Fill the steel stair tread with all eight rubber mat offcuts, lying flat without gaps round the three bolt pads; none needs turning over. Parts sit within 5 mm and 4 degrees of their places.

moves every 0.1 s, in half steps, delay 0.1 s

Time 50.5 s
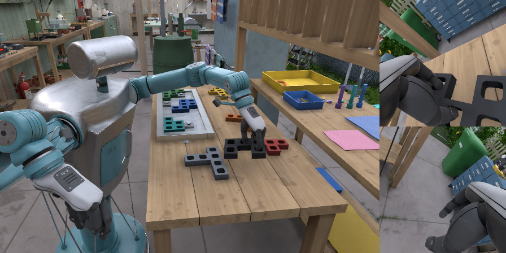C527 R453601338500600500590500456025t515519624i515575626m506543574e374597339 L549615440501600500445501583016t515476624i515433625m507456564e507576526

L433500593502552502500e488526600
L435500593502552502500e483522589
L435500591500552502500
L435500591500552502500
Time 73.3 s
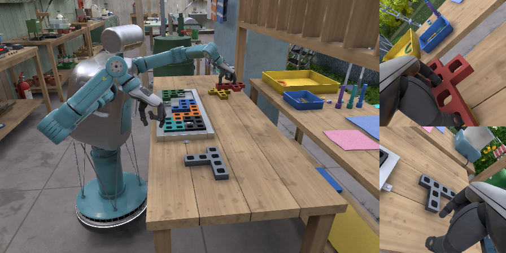C527 R466601454500600500597500475025t515519624i515575626m506543574e389597440 L551615610500600500402500480036t515489624i515419625m507456563e479580659

hold
hold
L490498501500508500500
L478498501500518500500
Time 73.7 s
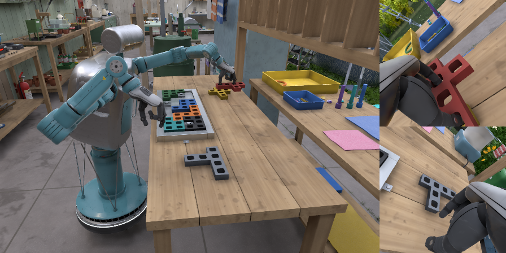C527 R466601454500600500597500475025t515519624i515575626m506543574e389597440 L551615610500600500402500480036t515489624i515419625m507456563e479580659

L462498501500532500500
L446500501500546500500
L436500504500556500500
L432498505498560500500
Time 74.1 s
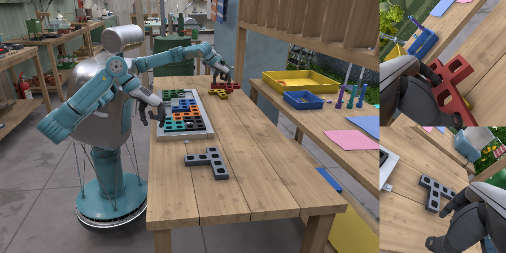C527 R466601454500600500597500475025t515519624i515575626m506543574e389597440 L542615610500600501400500507036t515489624i515419625m507456563e476582668

L430498503498560500500e463510559
L430500503500560502500
L430498503500560502500
L430500503498560502500
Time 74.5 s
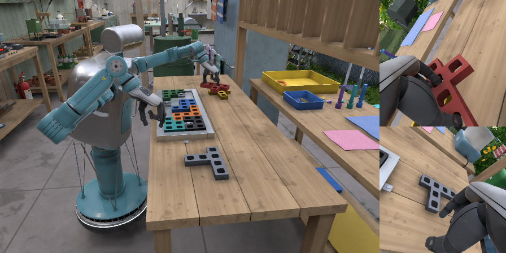C527 R466601454500600500597500475025t515519624i515575626m506543574e389597440 L527614611500600501413500549036t515489624i515419625m507456563e468585681

L430498501498562500500
L430498501500562500500
L430498503500560502500
L432502503500560502500
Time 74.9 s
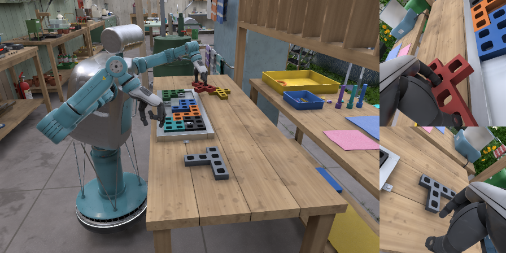C527 R466601454500600500597500475025t515519624i515575626m506543574e389597440 L512614611501600501443500582036t515489624i515419625m507456563e462588688

L434508502498558502500e484510516
L440514502498554502500e486508514
L454522502500540502500e491512509
L470526502500524502500
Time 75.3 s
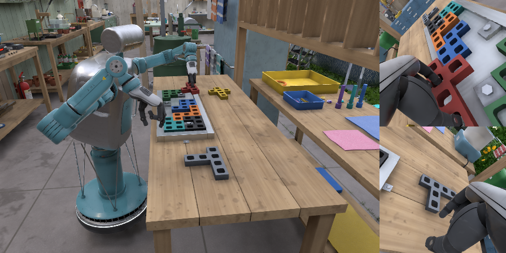C527 R466601454500600500597500475025t515519624i515575626m506543574e389597440 L499617612501600500480500598036t515489624i515419625m507456563e459591692

L486518500500512502500
hold
hold
hold
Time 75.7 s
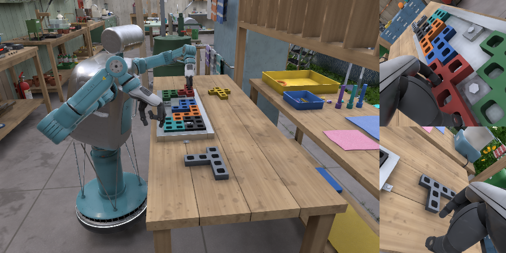C527 R466601454500600500597500475025t515519624i515575626m506543574e389597440 L496620612500600500488500599036t515489624i515419625m507456563e458593692

L502502500497498508500
L504504499496498517500
L502508502
L500508500499500504500
